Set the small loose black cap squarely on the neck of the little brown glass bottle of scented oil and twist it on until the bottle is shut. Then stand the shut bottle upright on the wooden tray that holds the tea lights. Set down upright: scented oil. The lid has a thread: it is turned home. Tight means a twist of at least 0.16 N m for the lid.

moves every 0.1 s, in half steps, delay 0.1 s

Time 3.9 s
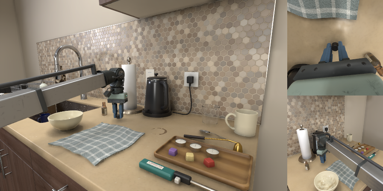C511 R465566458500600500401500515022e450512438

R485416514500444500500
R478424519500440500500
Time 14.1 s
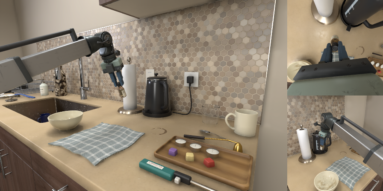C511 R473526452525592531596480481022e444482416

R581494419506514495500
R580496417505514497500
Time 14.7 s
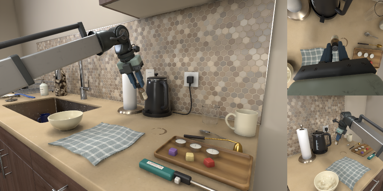C511 R499525425533589531591478465022e463482392

R580500417500516500500
R578500418498514501500
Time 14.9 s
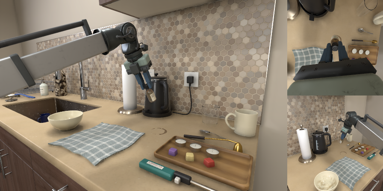C511 R508525416535589529589478459022e470482384

R581500415499514503500
R579502416497514504500
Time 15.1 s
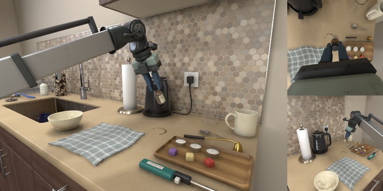C511 R517525407535590527587479455022e477482377

R581504415497514504500
R579504416496514506500
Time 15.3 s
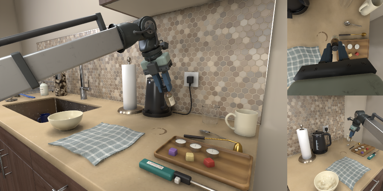C511 R525525397535590524585480451022e486482370

R578506416495514509500
R578508414493514512500
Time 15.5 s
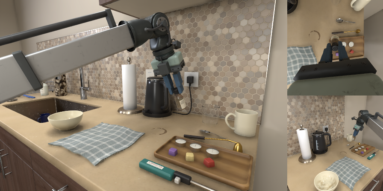C511 R532525390534592522583482448022e490482367

R578510412492514515500
R575514415490512520500
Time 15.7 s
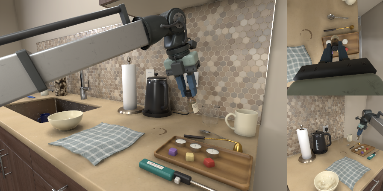C511 R542527378529594517581486443022e505481358

R572520415487512524500
R566534420486512527500
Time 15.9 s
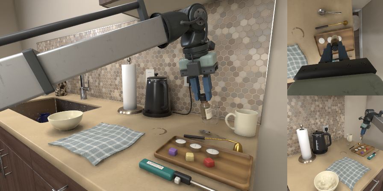C511 R550529369520597511579490440022e517481353

R560550427486512527500
R547568444487508524500
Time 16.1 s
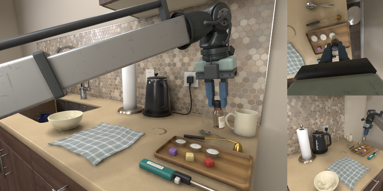C511 R555533362513599507578494437022e523482350

R527574463489506519500
R513562481493504512500
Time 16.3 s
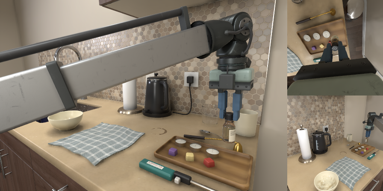C511 R560540357505600503576498436022e533488347

R505542493
R499524498499500503500
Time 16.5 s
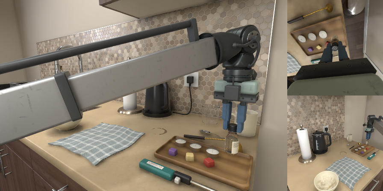C511 R561546355501600500576500434022e537494347

R499512498
hold
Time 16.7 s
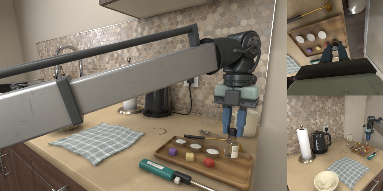C511 R561549355500600500576500434022e538497346

hold
hold
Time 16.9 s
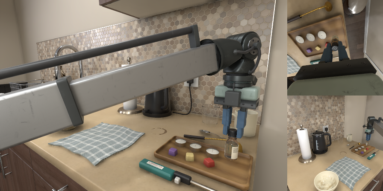C511 R561549355500600500576500434022e538498346

R501502502
R501508502
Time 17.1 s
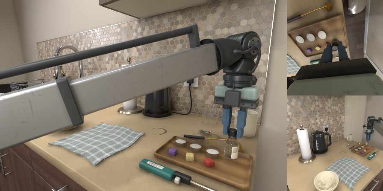C511 R561549355500600500576500434022e538497346

R500510500
R500510500
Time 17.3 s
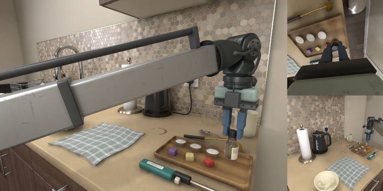C511 R561550355500600500576500434022e538499347

R500512500
R500512500
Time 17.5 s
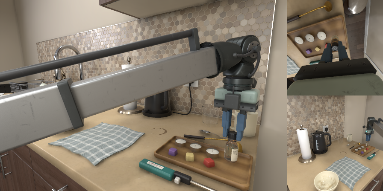C511 R561552355500600500576500434022e538500347

R500512500
R500512500
